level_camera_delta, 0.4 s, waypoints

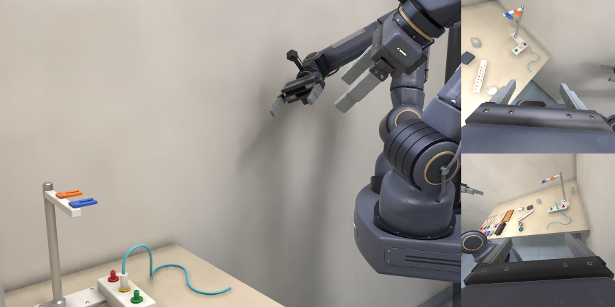R 164 96 1174, -43 47 -77, -73 32 60, 110. L 182 31 685, -55 68 48, 30 -37 88, 92. Camera 471, 0 19 98, 100 1 0

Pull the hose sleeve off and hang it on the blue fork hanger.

R500500500 L409611574486493480444
